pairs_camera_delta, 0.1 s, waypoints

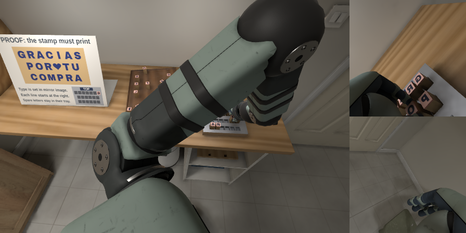R 473 364 203, 1 58 81, 98 -17 11, 81, tips 13 -10 103, 18 89 104, 3 90 105, -11 90 102. L 242 4 642, 2 57 82, -6 82 -56, 4, tips 13 -28 104, 13 -52 105, 5 -37 53, -8 -36 47. Base. Head 58 54. Camera 581, 0 -58 -81

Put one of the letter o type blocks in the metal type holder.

R: position x=+0 y=+0 z=+0 rotation rx=+0.1 ry=-0.3 rz=-0.5 | L: position x=+0 y=+4 z=+6 rotation rx=+0.0 ry=+0.0 rz=+0.0 grip=-4 thumb thumb_x=+1 thumb_y=-13 thumb_z=-4 index index_x=+2 index_y=+13 index_z=-4 middle middle_x=+0 middle_y=+0 middle_z=+0 ring ring_x=+0 ring_y=+0 ring_z=+1 | base forward=+0 left=+0 turn_left=-0.1 | head pan=-0.1 tilt=+0.0
